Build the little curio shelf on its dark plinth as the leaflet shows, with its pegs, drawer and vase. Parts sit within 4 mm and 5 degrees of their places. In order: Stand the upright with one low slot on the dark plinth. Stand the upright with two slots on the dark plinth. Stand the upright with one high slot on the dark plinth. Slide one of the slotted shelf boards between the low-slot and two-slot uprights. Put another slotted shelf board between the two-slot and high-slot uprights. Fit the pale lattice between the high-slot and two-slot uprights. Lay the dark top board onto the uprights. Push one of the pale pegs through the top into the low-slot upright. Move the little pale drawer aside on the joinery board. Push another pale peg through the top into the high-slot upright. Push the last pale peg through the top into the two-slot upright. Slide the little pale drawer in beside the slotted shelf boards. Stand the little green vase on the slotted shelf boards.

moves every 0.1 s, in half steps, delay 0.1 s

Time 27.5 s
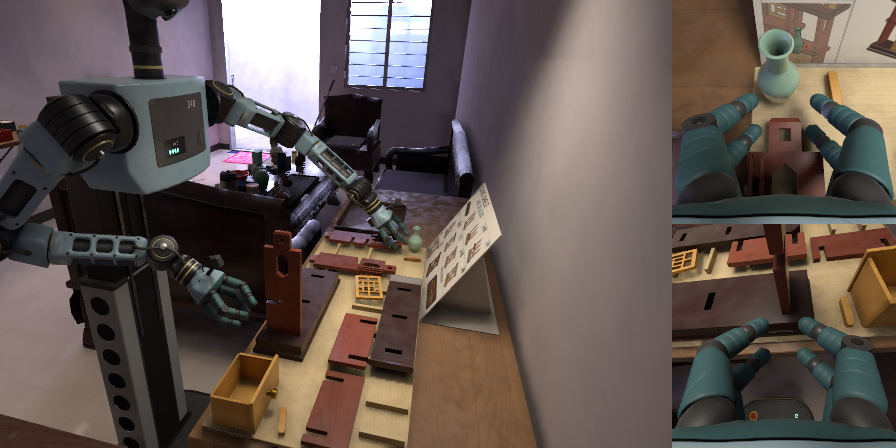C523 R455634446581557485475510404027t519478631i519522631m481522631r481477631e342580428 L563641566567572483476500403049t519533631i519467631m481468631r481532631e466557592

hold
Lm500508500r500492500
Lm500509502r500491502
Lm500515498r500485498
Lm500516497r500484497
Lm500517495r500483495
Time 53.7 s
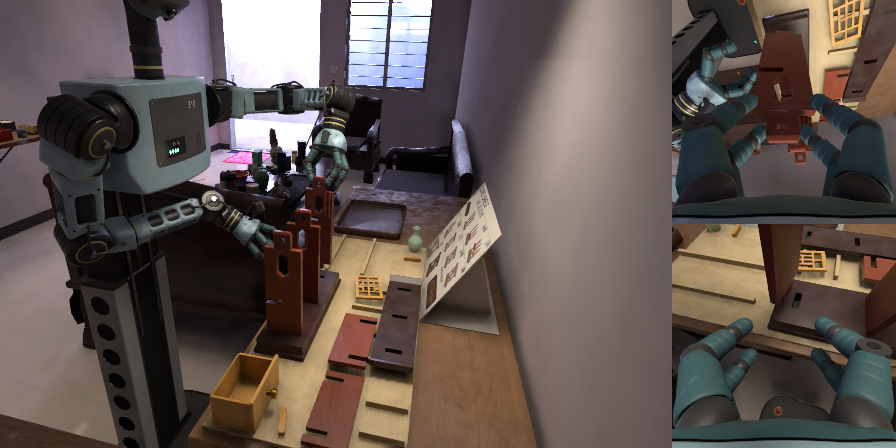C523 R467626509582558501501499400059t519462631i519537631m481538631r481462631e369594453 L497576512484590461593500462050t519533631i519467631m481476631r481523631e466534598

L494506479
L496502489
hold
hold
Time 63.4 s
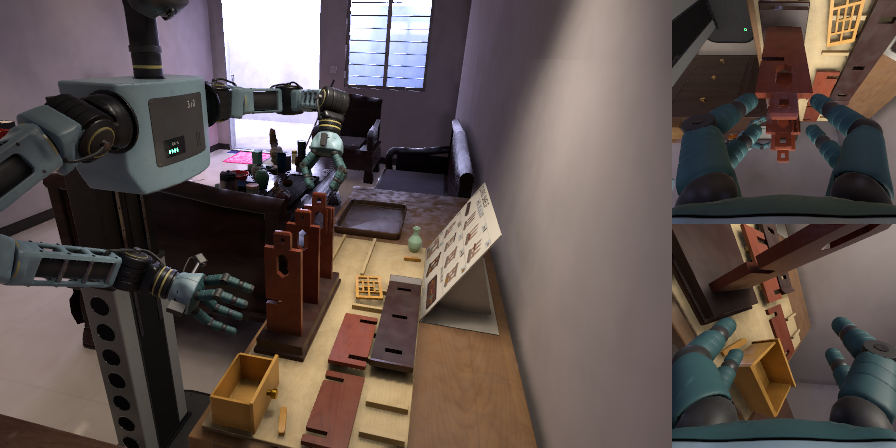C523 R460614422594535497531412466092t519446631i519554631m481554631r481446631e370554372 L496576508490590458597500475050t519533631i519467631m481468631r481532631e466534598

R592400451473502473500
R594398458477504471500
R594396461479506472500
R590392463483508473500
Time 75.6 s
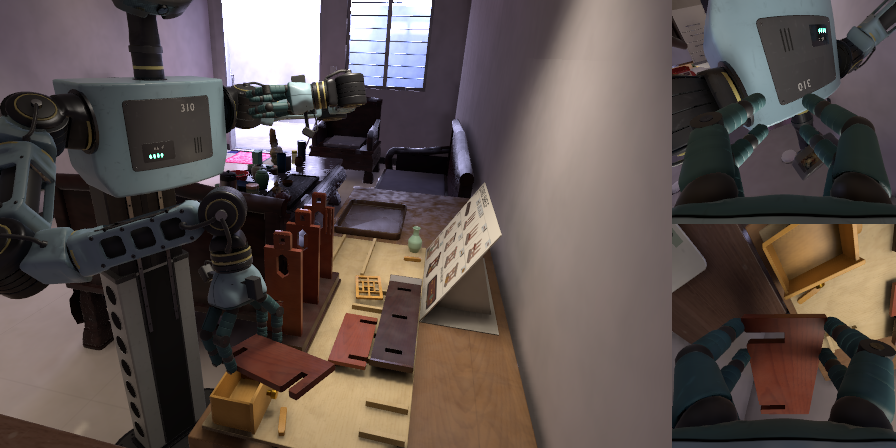C523 R471604384515597483559505581074t519455631i519545631m481545632r481455632e389568381 L457523493401512498499472404035t519525631i519474631m481475631r481525631e500533568

R496476561503428505500 L494408542491524565500e501504498
R487482557503428505500 L508410540492524566500e502500501
R473488548502428510500 L518412541494524567500
R460494539501430511500 L523414542495524569500
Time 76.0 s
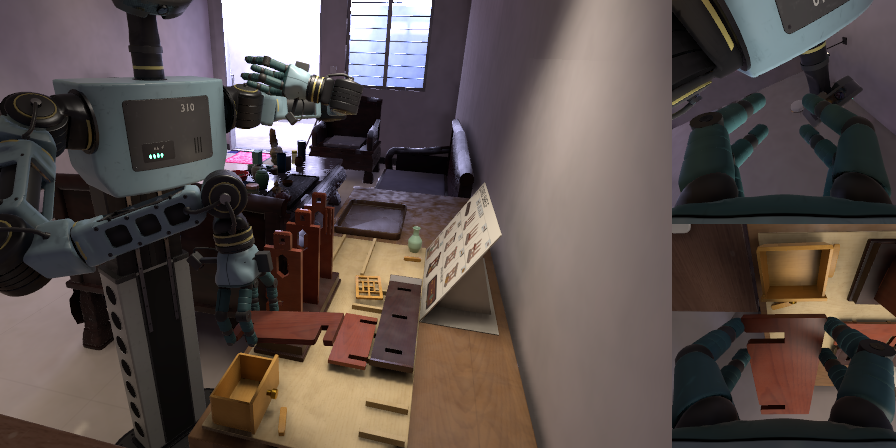C523 R471601395517598492519505598074t519455631i519545631m481545632r481455632e390566380 L456507500404475512498464407035t519525631i519474631m481475631r481525631e499533568

R445502532500430516500 L529424534496522571500
R434510523498432519500 L537436525496520571500
R419520514497434523500 L549454509497518576500
R407530506496436527500 L559470497499516577500
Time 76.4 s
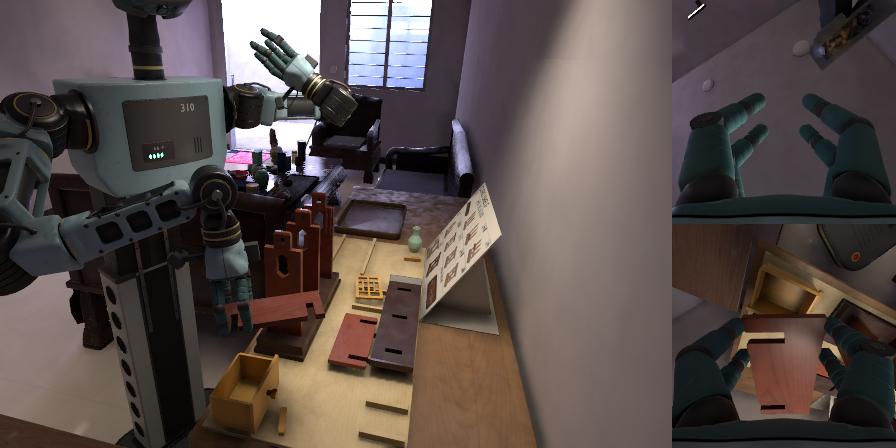C523 R462601400510599497477505597074t519455631i519545631m481545632r481455632e386564378 L462493506424440524502460408035t519525631i519474631m481475631r481525631e499534569

R396536500496438530500 L566482489501514581500
R392540502496440530500 L564490482502512579500
R397538511496440530500e456488487 L553512476503508578500
R410536527498440527500e475480487 L541536466506504575500
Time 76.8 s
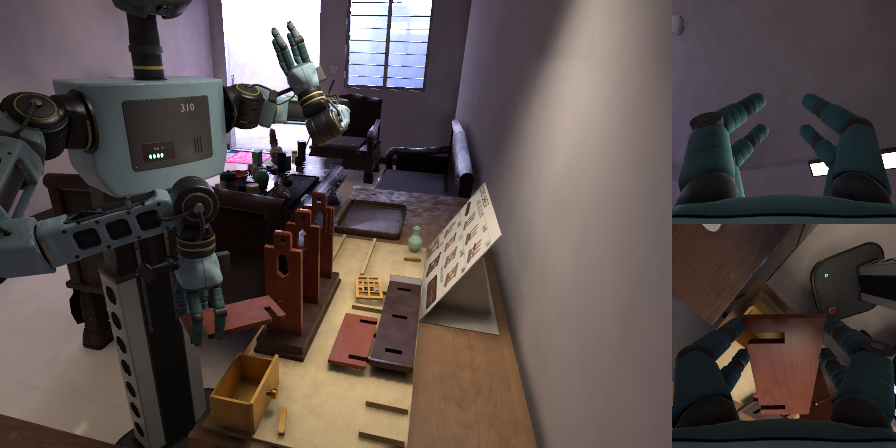C523 R445608400495600495442501582074t519455631i519545631m481545632r481455632e378563376 L475490504461413529512463408035t519525631i519474631m481475631r481525631e501538565

R444526552502440520500e504488495 L530562455510496573500
R482514576507442511500e533500504 L522580448514492571500
R521500597512446502500e562502510 L516590443515490570500
R546492605515452494500e578500515 L507594444517490568500e482610436
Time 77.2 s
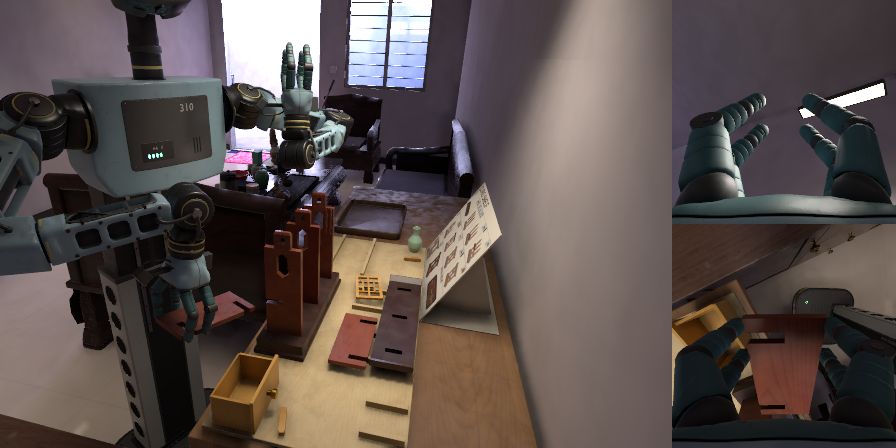C523 R436612410486599492417493556074t519455631i519545631m481545632r481455632e377561375 L481500496502403524528478407035t519525631i519474631m481475631r481525631e503548557

R550488593513464490500 L491598448520486561500e456628446
R540488571510474490500 L474606453522484555500e434634461
R523490545508486494500 L455610457527482548500e414628473
L442614460530482545500e404614478
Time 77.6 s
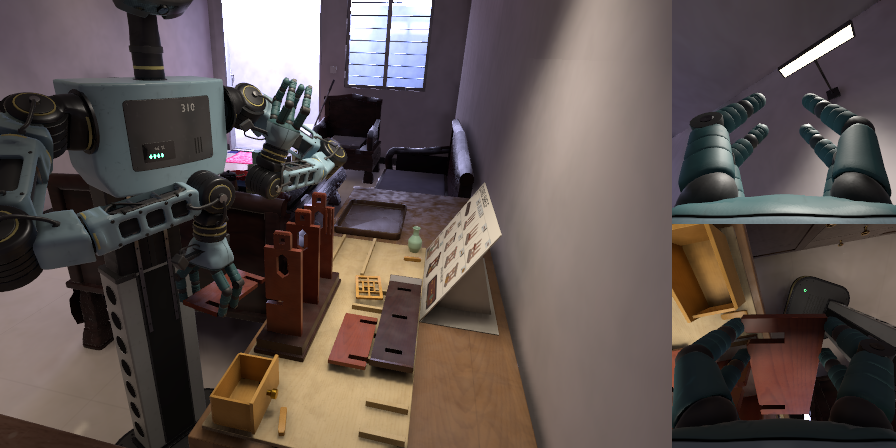C523 R444610425492600496407494536074t519455631i519545631m481545632r481455632e389562378 L481518487536408514540501408035t519525631i519474631m481475631r481525631e498568547

L438616459533482542500e389604487
L437616461532482540500e384590487
R500500500501500498500 L432616462534482538500e372578495
L429614467535482536500e361564505
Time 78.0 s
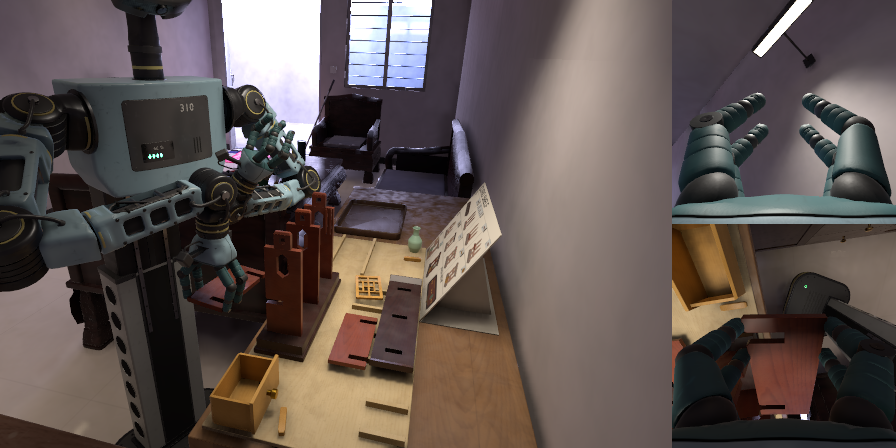C523 R445610426493600498406494535074t519455631i519545631m481545632r481455632e391562379 L471538479558418503546529416035t519525631i519474631m481475631r481525631e480587544

R499498502 L422610472539482535500e361548512
L417608475541484532500e369532511
L414608476544484531500e368518513
L414608476545486530500e370506510
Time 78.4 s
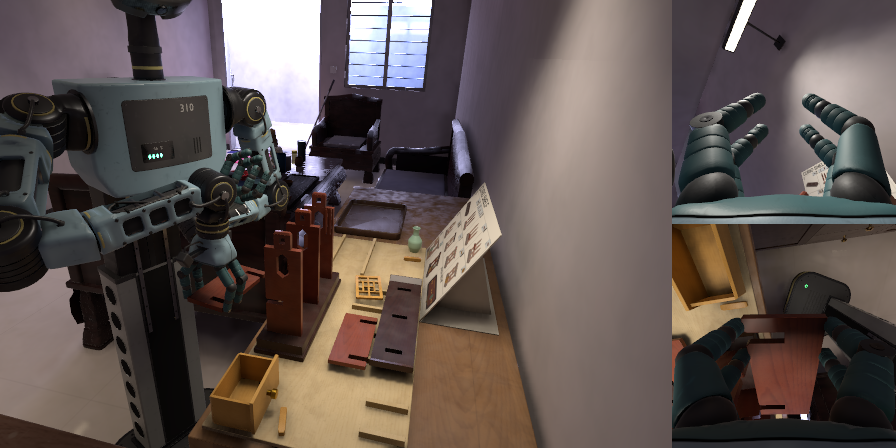C523 R445610426493600498406494535074t519455631i519545631m481545632r481455632e391562379 L458558474573432493545556431035t519525631i519474631m481475631r481525631e456597545

L418608471547488531500e367496510
L424608466549492532500e379490502
L429608460550494534500e395486492
L436608455550498536500e413486480
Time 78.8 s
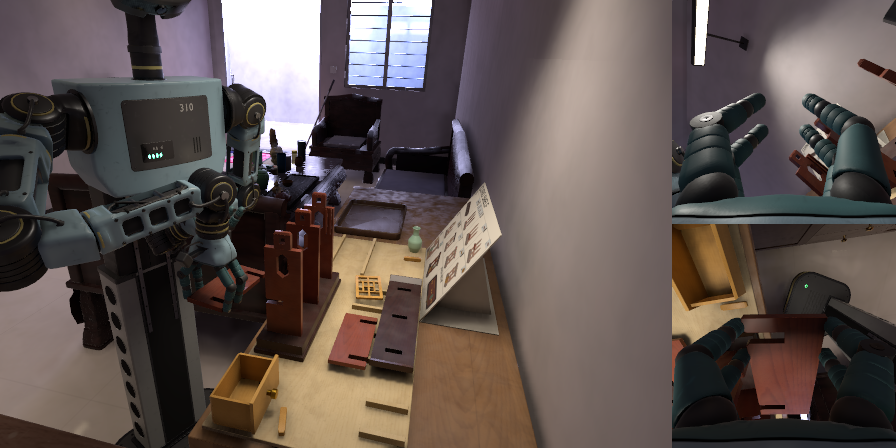C523 R445610426493600498406494535074t519455631i519545631m481545632r481455632e391562379 L445578468585450482537580453035t519525631i519474631m481475631r481525631e434597546

L445608450551502539500e427486476
L455606448547504541500e440488472
L468604445543508543500e465494464
L475598446538510545500e485500459
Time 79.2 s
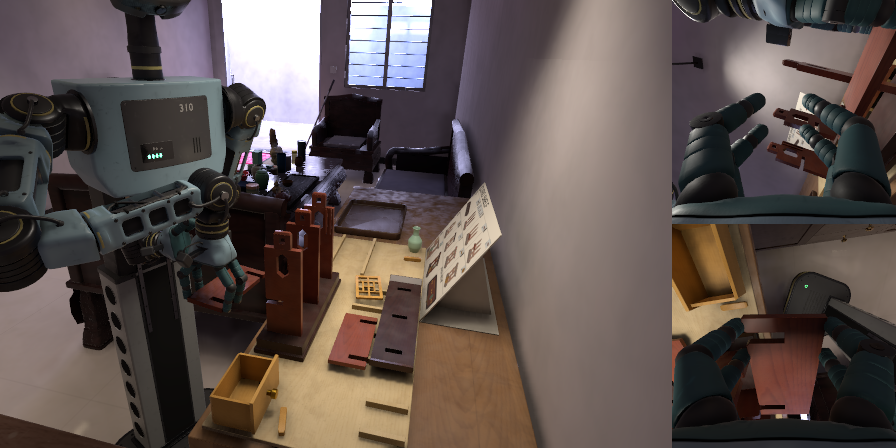C523 R445610426493600498406494535074t519455631i519545631m481545632r481455632e391562379 L436597458593477471517596479035t519525631i519474631m481475631r481525631e420595542

L483582452531510538500e492502465
L489562463524508530500
L506536474
L522518482e497498497
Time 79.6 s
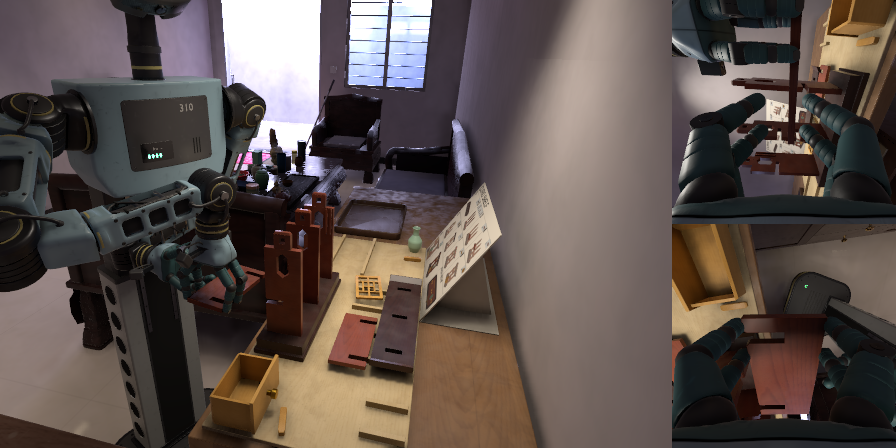C523 R445610426493600498406494535074t519455631i519545631m481545632r481455632e391562379 L433611450594502465496600496035t519525631i519474631m481475631r481525631e418595535

L542506483e508502499
L554502482e516506500
L556502482e521510497
L552500484e521508497
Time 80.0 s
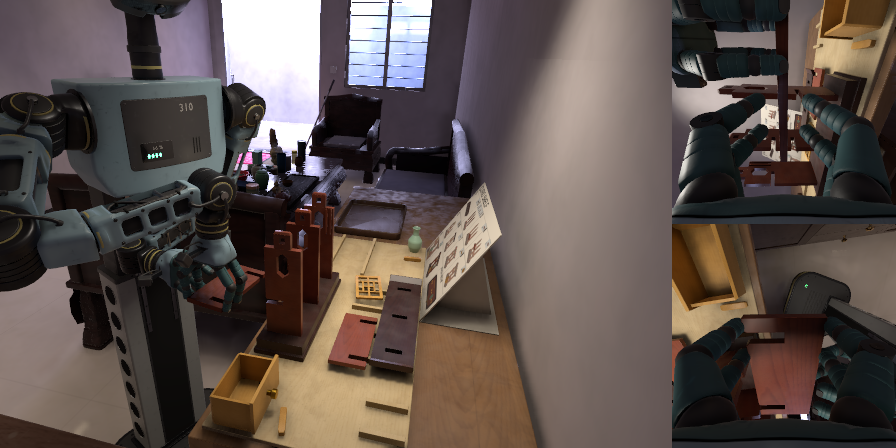C523 R445610426493600498406494535074t519455631i519545631m481545632r481455632e391562379 L441613446593505465494600497035t519525631i519474631m481475631r481525631e418595535

L540500486e517506496
L530500491500500500500e514504496
L517500496e510504498
hold
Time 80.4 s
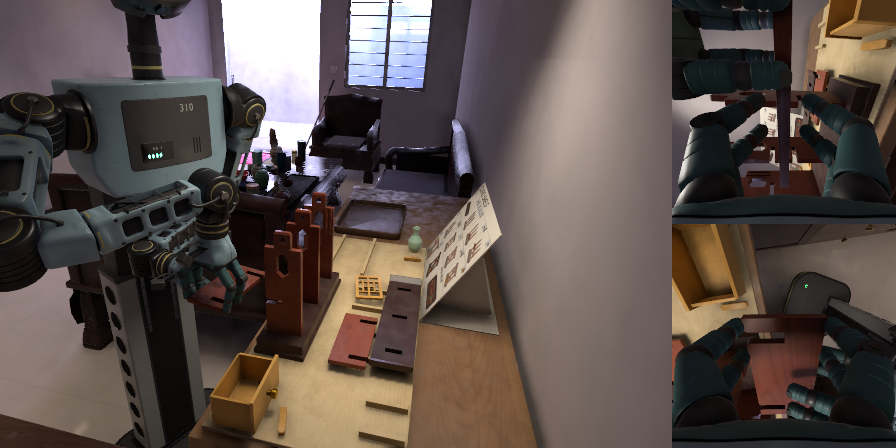C523 R445610426493600498406494535074t519455631i519545631m481545632r481455632e391562379 L447613444593505465494600497035t519525631i519474631m481475631r481525631e422596534

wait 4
L499500504
R502498504 L501500506
hold
hold
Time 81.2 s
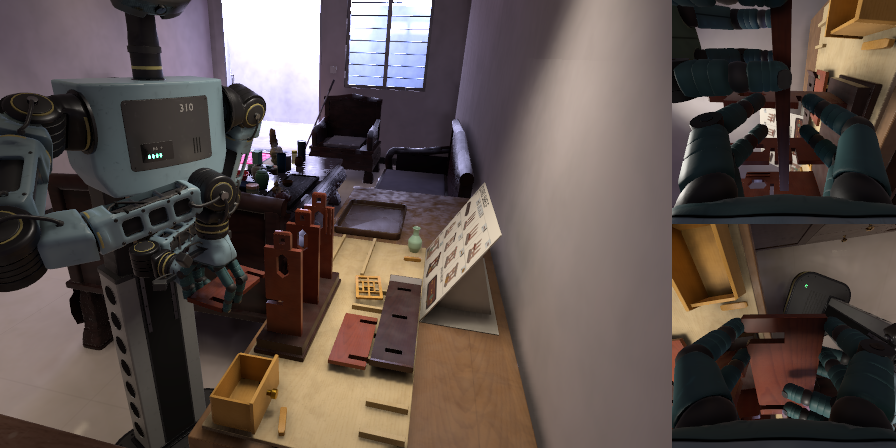C523 R445610426493600498406494535074t519455631i519545631m481545632r481455632e391562379 L448613444593505465494600497035t519525631i519474631m481475631r481525631e422597534

hold
hold
Lt500494500i500506500m500505500r500494500
hold
Lt500494500i500506500m500505500r500494500
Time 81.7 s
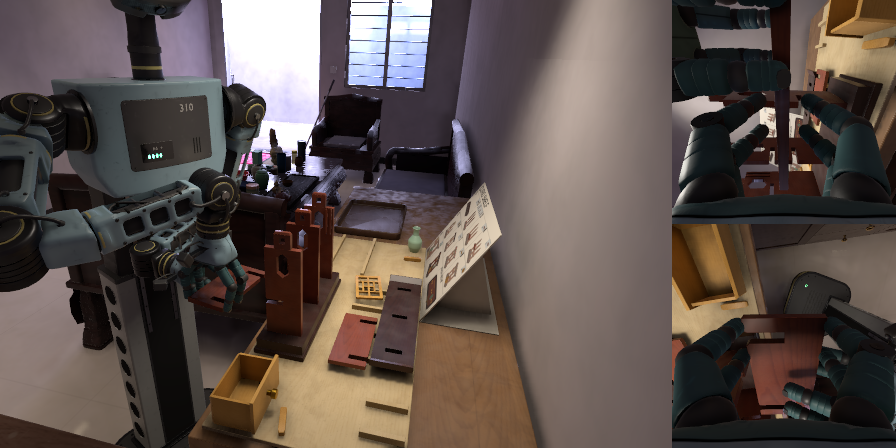C523 R445610426493600498406494535074t519455631i519545631m481545632r481455632e391562379 L448613444593505465494600497030t519522631i519477631m481477631r481523631e422597534

Lt500494500i500506500m500505500r500494500
Lt500494500i500506500m500505500r500494500
Lt500494500i500506500m500505500r500494500
Lt500494500i500506500m500505500r500494500
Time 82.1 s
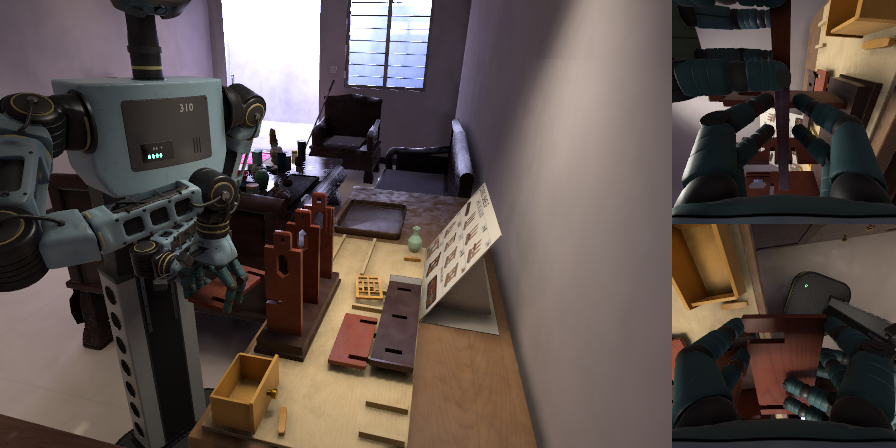C523 R445610426493600498406494535074t519455631i519545631m481545632r481455632e391562379 L448613444593505465494600497015t519515631i519484631m481483631r481516631e422597534

Lt500494500i500506500m500505500r500494500
Lt500494500i500506500m500505500r500494500
Lt500499499i500501499m500505500r500494499
Lt500493497i500510496m500507497r500492496
Lt500483490i500527485m500524487r500476486
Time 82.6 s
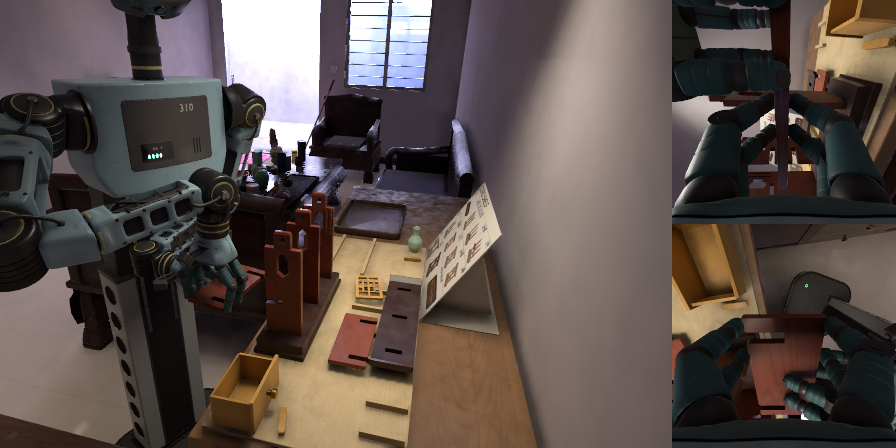C523 R445610426493600498406494535074t519455631i519545631m481545632r481455632e391562379 L448613444593505465494600497007t519510632i519487632m481487632r481511632e422597534

Lt500473484i500539473m500536475r500464474
Lt500471481i500542468m500539470r500460469
Lt500472482r500461469
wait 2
R500500503t500509500i500486499m500486499r500514499
Rt500499500i500499500m500499500r500499500
Rt500498500i500502500m500502500r500498500
Rt500496500i500504500m500504500r500496500
Rt500489500i500510500m500510500r500490500
Ri500510500m500511500r500490500
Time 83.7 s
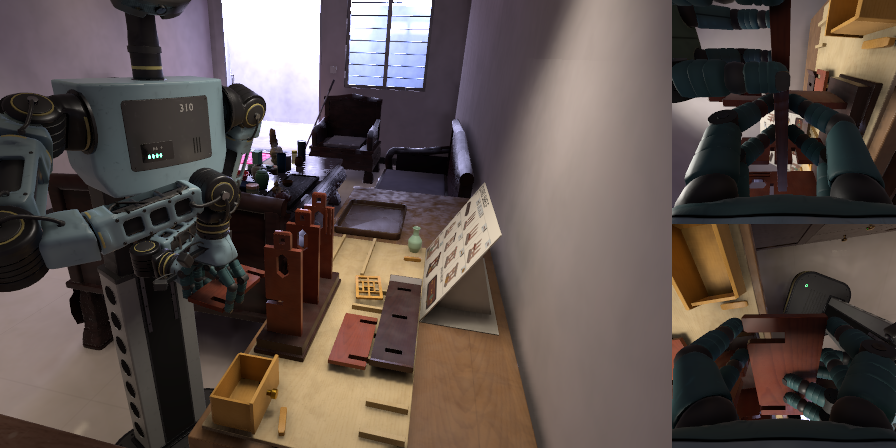C523 R445610426493600498406494535081t519452631i519549631m481549632r481452632e391562379 L448613444593505465494600498003t519508630i519489631m481489630r481509631e422597534

Rt500493500i500506500m500506500r500493500
Rt500498500
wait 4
R499492502
R500484503
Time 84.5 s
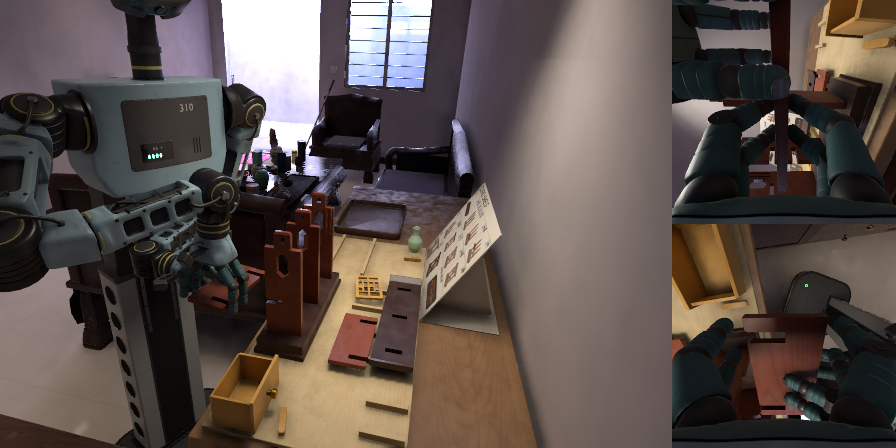C523 R445610426493600498406494535097t519443631i519557631m481557632r481444632e391562379 L448613444593505465494600498003t519508630i519489631m481489630r481509631e422597534

R500472503e509478492
R502464504e515466489 L501500506
R502464504e513468490 L506508521501498498500
R502472504e509478495 L514518543503494497500
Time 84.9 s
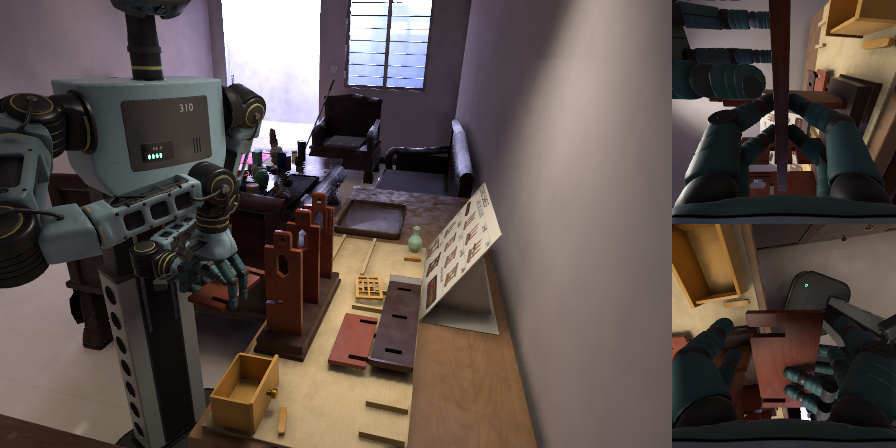C523 R446606426493600498406494535097t519443631i519557631m481557632r481444632e392559378 L448613444593505465494600497003t519508630i519489631m481489630r481509631e422597534

R500482503 L527532574504490493500
L536542597503486490500
L542542597503486490500
L545536581502488491500
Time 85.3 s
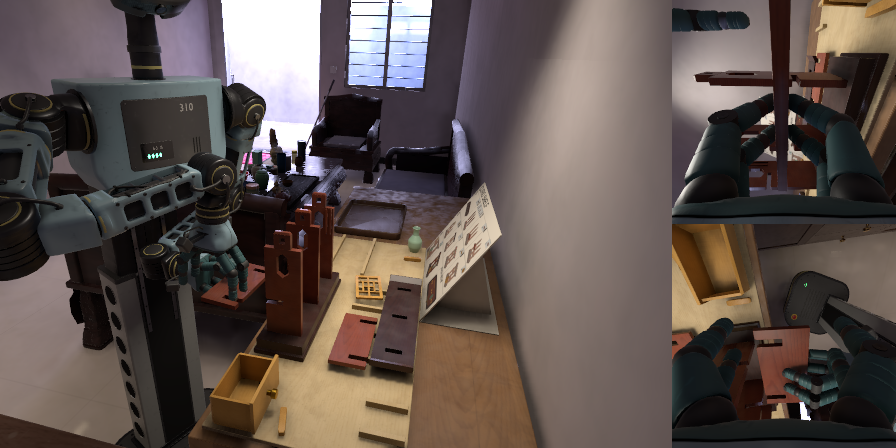C523 R446603426493600498406494535097t519443631i519557631m481557632r481444632e393556377 L452618454595502469497600499003t519508630i519489631m481489630r481509631e425596540

L539522547
L529510521
L516502506501498498500
hold
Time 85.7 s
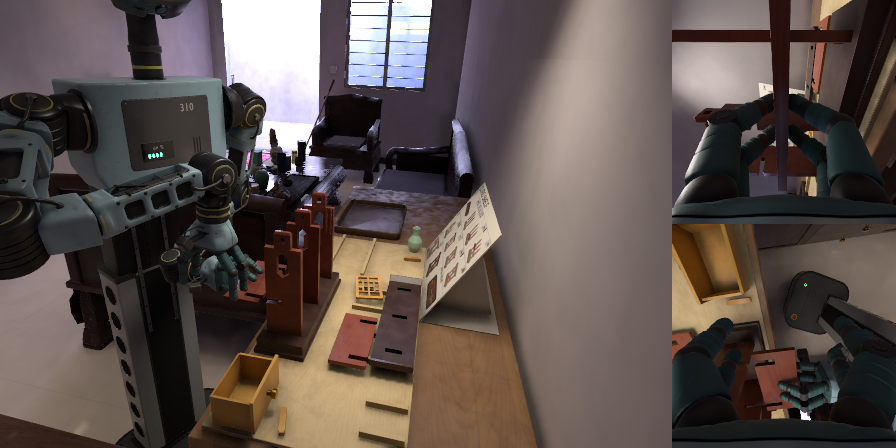C523 R446602427493600498406494535097t519443631i519557631m481557632r481444632e393556377 L459623464596499474501600500003t519508630i519489631m481489630r481509631e428596546

hold
Lt500473483i500541468m500539470r500462470
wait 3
L502498501
L506498499
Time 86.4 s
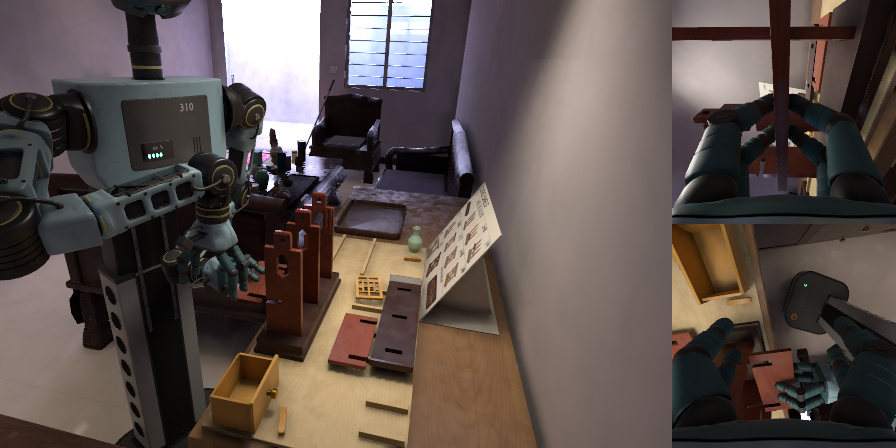C523 R446602427493600498406494535097t519443631i519557631m481557632r481444632e394556377 L460623464597499474501600501003t519508630i519489631m481489630r481509631e428596546

L508498499e510504498
L511498499e513504497
L511498499
L513498497
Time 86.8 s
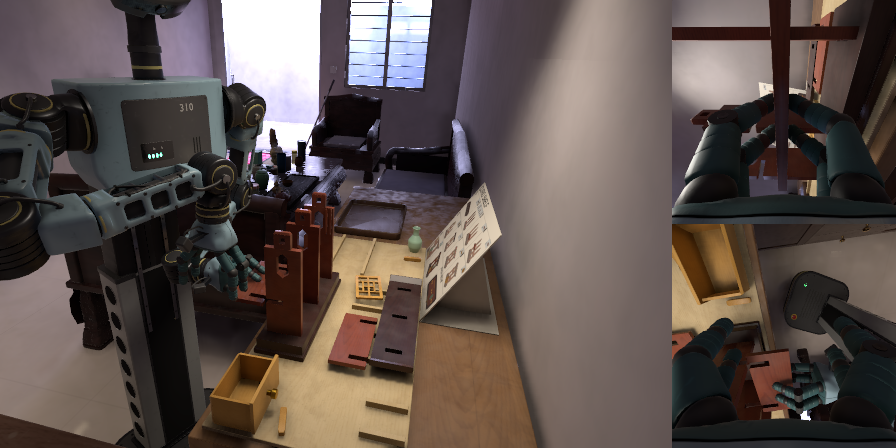C523 R446602427493600498406494535097t519443631i519557631m481557632r481444632e394556377 L461623464597499474501600501003t519508630i519489631m481489630r481509631e430596546

L513498497
L514500499
L514500499
L513500497
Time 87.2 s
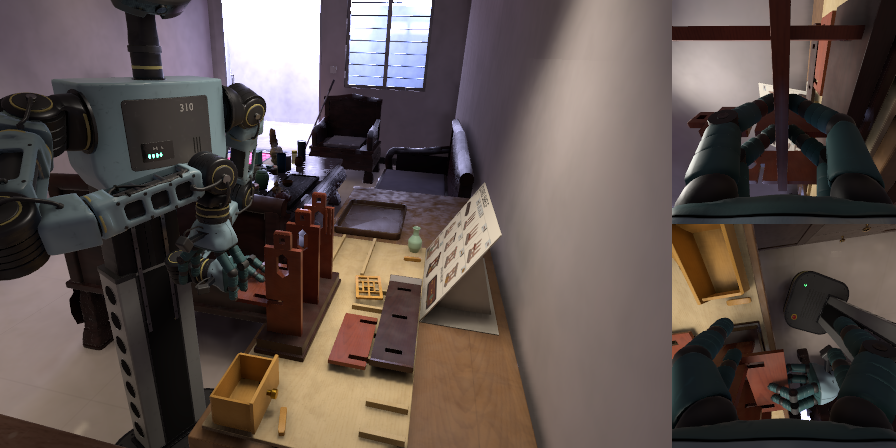C523 R446602427493600498406494535097t519443631i519557631m481557632r481444632e394556377 L464623463597499474502600501003t519508630i519489631m481489630r481509631e431597546

L513498497
L513498497
L513498497
L513500497
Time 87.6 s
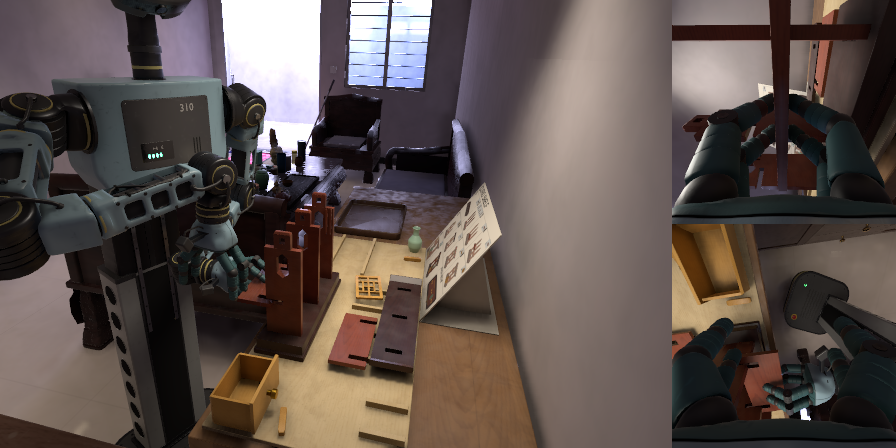C523 R446602427493600498406494535097t519443631i519557631m481557632r481444632e394556377 L466623463597499474501600501003t519508630i519489631m481489630r481509631e432597546

L513500500
L513500500
L514498499
L513498497
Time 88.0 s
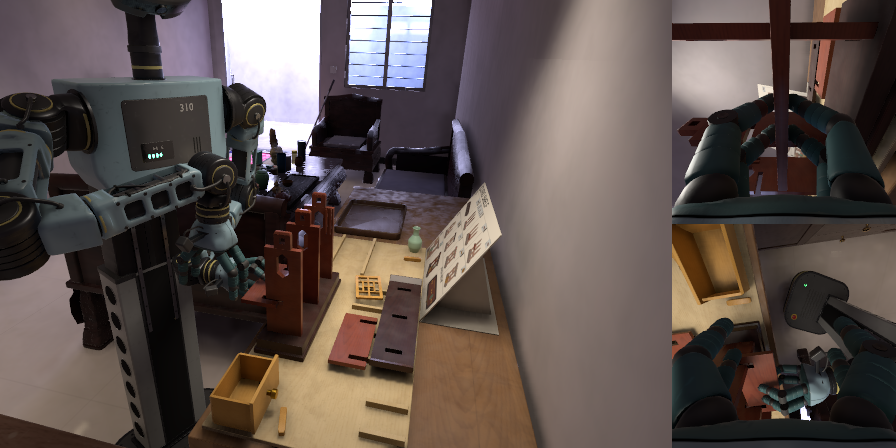C523 R446602426493600498406494535097t519443631i519557631m481557632r481444632e394556377 L469623462597499474501600501003t519508630i519489631m481489630r481509631e433597546

L513498497
L513498497
L513498497
L513500497
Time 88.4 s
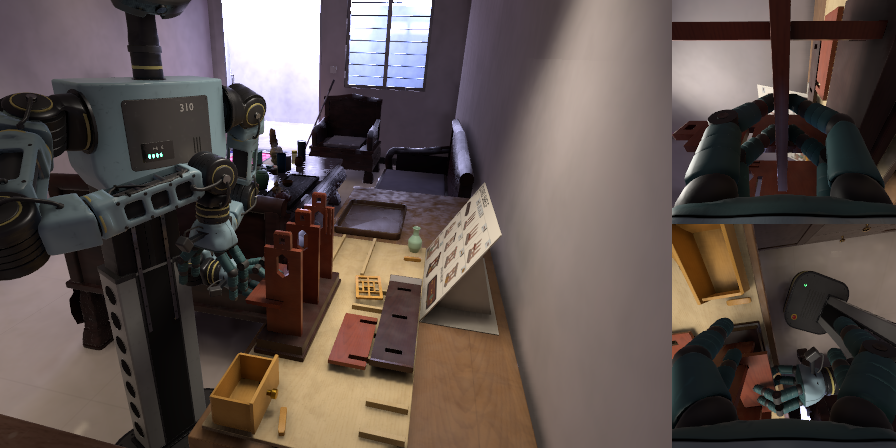C523 R446602427493600498406494535097t519443631i519557631m481557632r481444632e394556377 L471623461597499474501600501003t519508630i519489631m481489630r481509631e434597546

L514500499
L514500499
L514500499
L513500497
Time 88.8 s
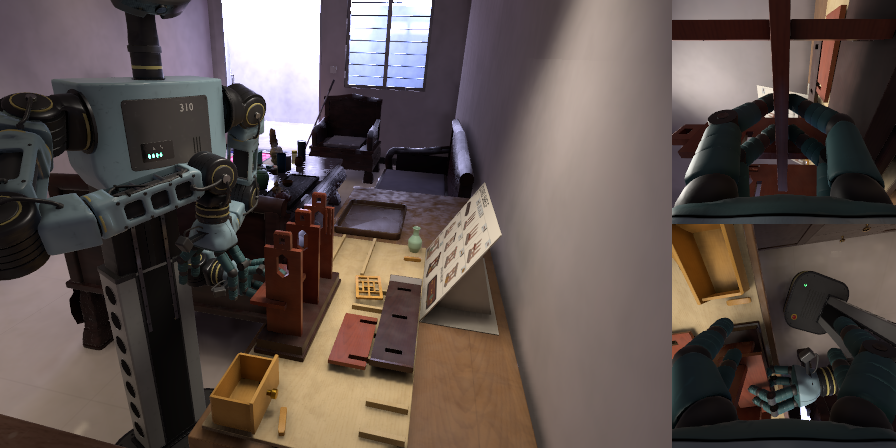C523 R446602427493600498406494535097t519443631i519557631m481557632r481444632e394556377 L474623461597499474502600501003t519508630i519489631m481489630r481509631e435597545

L513500497t500474484i500541467m500539469
L513500497
L514500499
L514500499
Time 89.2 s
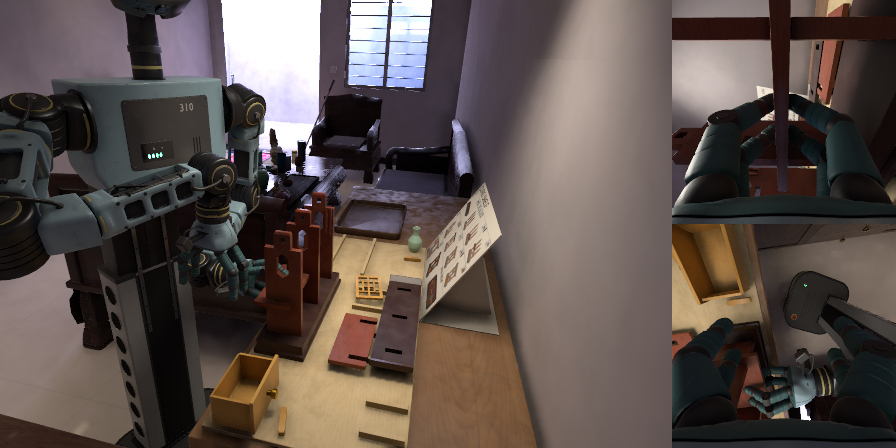C523 R446602427493600498406494535097t519443631i519557631m481557632r481444632e394556377 L476623460597499474502600501003t519508630i519489631m481489630r481509631e436598545

L514500499
L514500499
L514500499
L514500499
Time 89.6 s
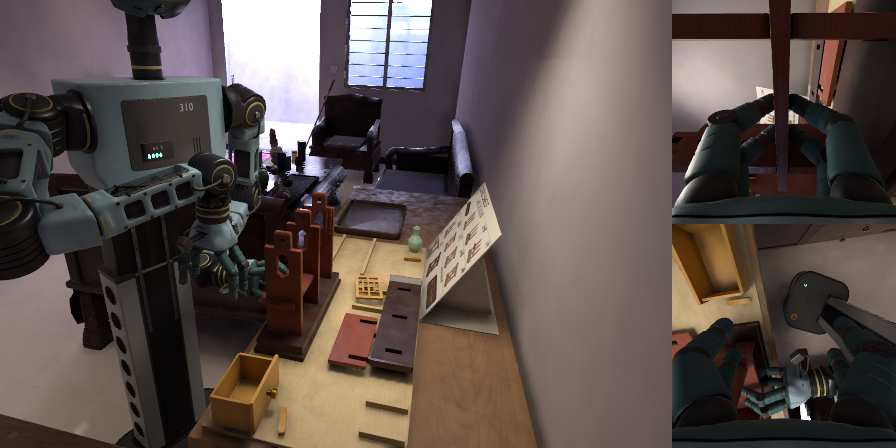C523 R446602426493600498406494535097t519443631i519557631m481557632r481444632e394556377 L478623459597499474502600501003t519508630i519489631m481489630r481509631e437598545

L513500497
L511500499
hold
hold
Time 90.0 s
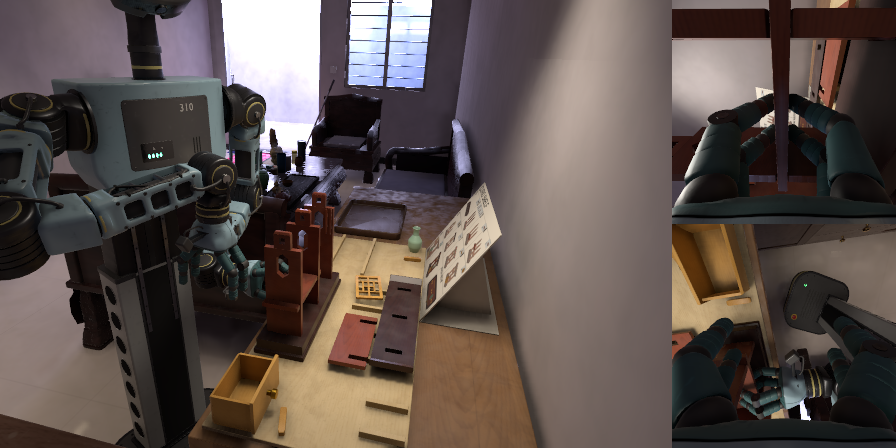C523 R446602427493600498406494535097t519443631i519557631m481557632r481444632e394556377 L481623459597499474502600501003t519508630i519489631m481489630r481509631e437598544

hold
R510502498496498489500t500506500i500495500m500496500r500504500 Lt500480489i500534478m500532479r500469479
R520504491492496478500t500512500i500489500m500490500r500510500 Lt500493497i500513495m500512495r500488495
R535510482485494462500t500511500i500489500m500490500 Lt500501500i500499500m500499500r500501500
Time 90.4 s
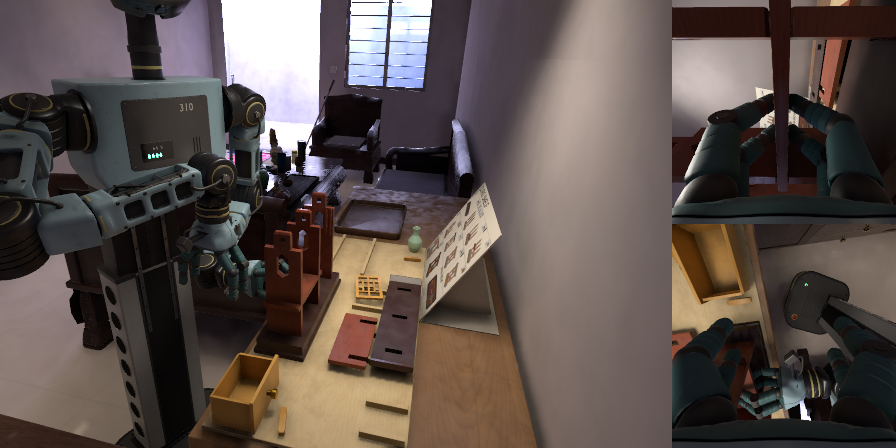C523 R446603426494600498406496535095t519444631i519556631m481556632r481444632e393556377 L481623459597499474502600501003t519508630i519489631m481489630r481509631e438598544

R547514477479492449500t500511499i500489499m500490499r500510499 Lt500503500i500497500m500497500r500503500
R557516472477490440500t500511499i500489499m500490499r500510499 Lt500505500i500495500m500496500r500505500
R561516470477488437500t500512500i500489500m500490500r500510500 L499498502t500518500i500484499m500483500r500518500
R561516470477488434500t500513500i500488500m500488500r500512500 L486498504t500528500i500473499m500471500r500529500
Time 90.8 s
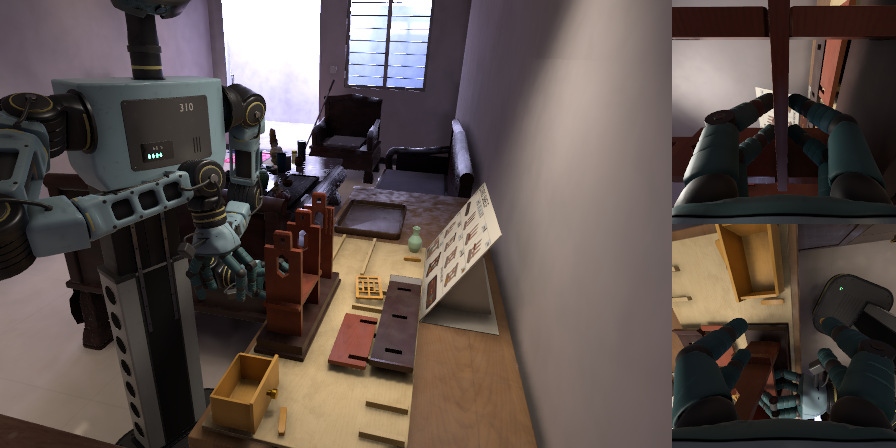C523 R454605422521597488407523530067t519459631i519543631m481544631r481456631e389556375 L481623459597499474502600501010t519512631i519485632m481486631r481512631e438598544

R561518470475488433500t500512500i500488500m500488500r500512500 L467498509t500535500i500466499m500464500r500536500e493500502
R561518470475488433500t500505500i500489500m500488500r500512500 L442498517t500528500i500472500m500472500r500530500
R561518470475488433500t500504500i500495500m500495500r500505500 L423494522498500499500r500519499
R561518470475488433500i500496500m500495500r500505500 L423474525496500492500m500493499r500509499
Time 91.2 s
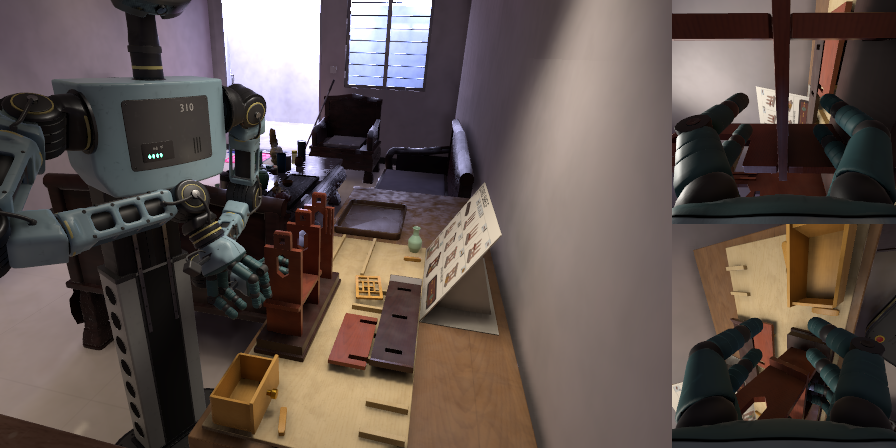C523 R466608416556580478422560518040t519473631i519529631m481531631r481469631e382559375 L476623460597499474501600501078t519547632i519454632m481453632r481546632e436598545

R561518470475488433500t500505499i500493498m500493498r500507498 L430448525494502482500
R562520468475488433500t500501500i500498500m500497500r500503500 L448412525491506470500
R560522471475488436500 L461386525489508460500e519492531
R549520478479488447500t500498501i500502501 L471368526487508453500e531494531
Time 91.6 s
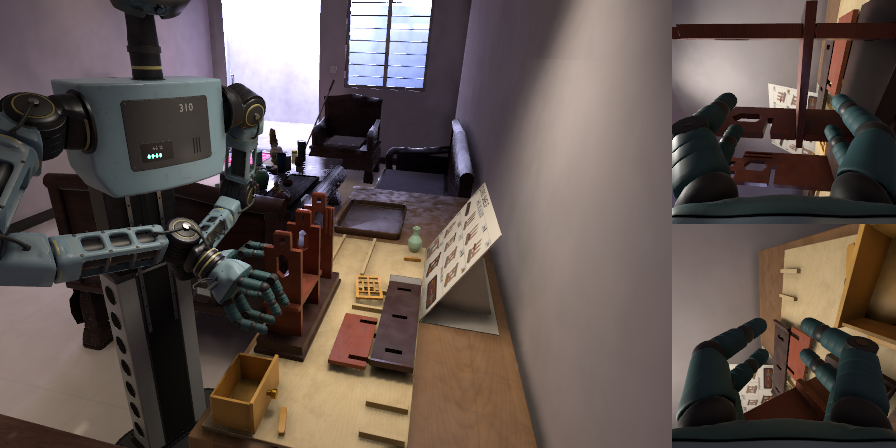C523 R478610410583549473450587503031t519476630i519524630m481525630r481476631e377565377 L464615464596490473509600498092t519554631i519446632m481446631r481554631e432596548

R537516486483490460500 L477362528485506449500e538494529
R521510494491494477500 L484358526483506445500e544494526
L488358527483506442500e551494524
R502500501 L492356525484506440500e559492520
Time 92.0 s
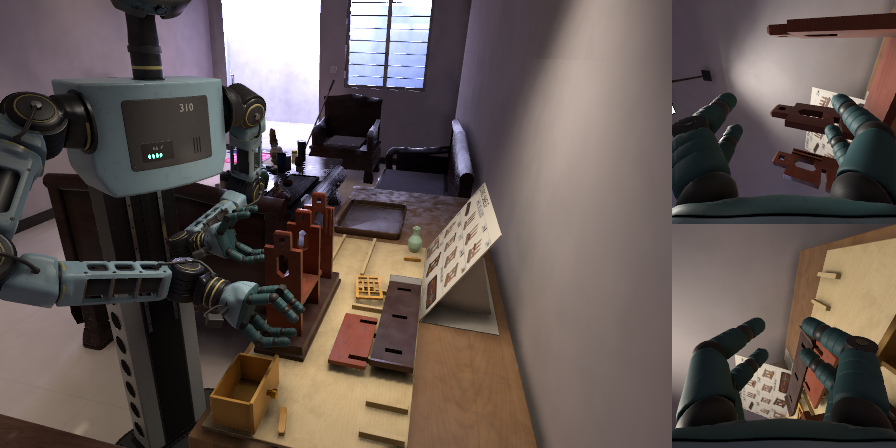C523 R486612407594523474474596492035t519474631i519525631m481526631r481475631e376571380 L460591468588463470536593490092t519554631i519446632m481446631r481554631e438595554

L494356523483504439500e564492517
L499356520484504435500
L504358517483504432500
L510360513486502429500
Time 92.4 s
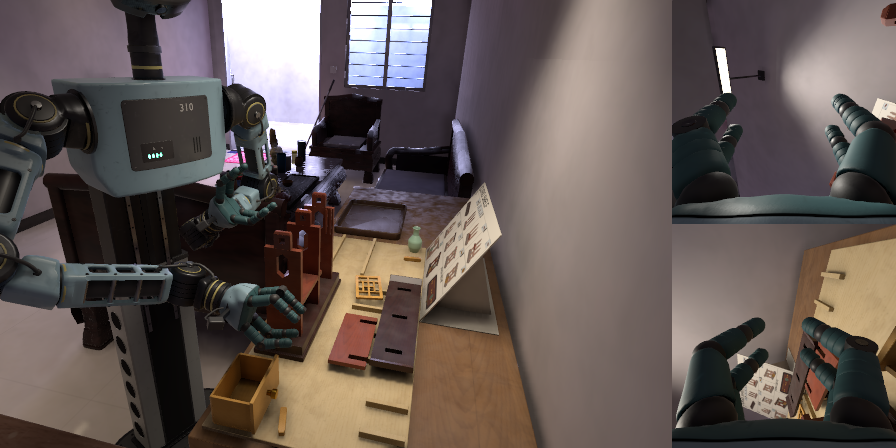C523 R486612407594521474476597491035t519474631i519525631m481526631r481475631e376571381 L459566471569433473564574480092t519554631i519446632m481446631r481554631e448594557

L511362512484502428500e598476500
L509366508487500425500e603470497
L506370505488498423500e604464493
L504374501491496423500e603458491
